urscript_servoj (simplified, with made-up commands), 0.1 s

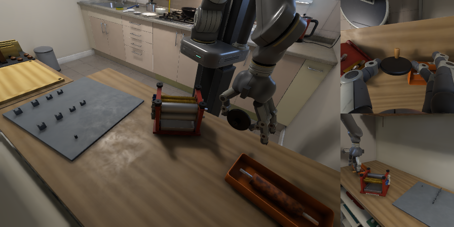R joints -64 31 -3 102 -9 58 -60, 302 482 127, -7 0 -100, -21 98 2, 76, tips 0 -54 176, 30 98 175, 0 46 178, -30 98 175. Torso joints 791. Base. Camera 745 682 480, -45 -62 -65, -84 54 7
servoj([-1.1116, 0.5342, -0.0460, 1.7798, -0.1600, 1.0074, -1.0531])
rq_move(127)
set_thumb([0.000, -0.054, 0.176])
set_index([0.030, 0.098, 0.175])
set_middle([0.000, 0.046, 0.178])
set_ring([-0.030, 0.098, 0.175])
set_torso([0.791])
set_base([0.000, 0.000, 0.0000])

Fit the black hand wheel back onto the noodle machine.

servoj([-1.1336, 0.5827, -0.1146, 1.7071, -0.2122, 1.2273, -0.9045])
rq_move(152)
set_thumb([0.000, -0.021, 0.170])
set_index([0.030, 0.095, 0.176])
set_middle([0.000, -0.001, 0.163])
set_ring([-0.030, 0.095, 0.176])
set_base([0.000, 0.000, 0.0001])
